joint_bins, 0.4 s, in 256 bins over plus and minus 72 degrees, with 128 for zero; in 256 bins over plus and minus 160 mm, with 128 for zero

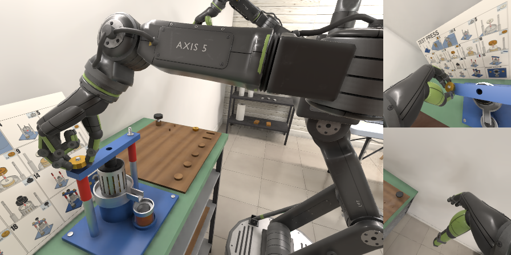R joints 119 43 -86 86 -96 88 -137, 547 -220 416, 0 0 -100, 100 0 0, 96, tips 15 -12 123, 21 106 124, 4 106 125, -13 107 122, -28 104 102. L joints 117 81 -114 82 71 -64 38, 487 599 207, -2 0 -100, -83 -56 1, 18, tips 19 -33 124, 23 -70 125, 5 -63 124, -10 -42 56, -22 -41 51. Torso joints 454. Base. Camera 194 816 416, 32 -86 -41, -93 -37 4

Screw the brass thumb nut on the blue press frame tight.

128 128 128 128 128 128 128 255 128 128 128 128 128 128 128 128 128 128 128 128 128 128 128 126 130 131 122 144 134 97 9 126 128 128 128 129 127 128 127 129 127 127 127 128 128 128 128 128 128 128
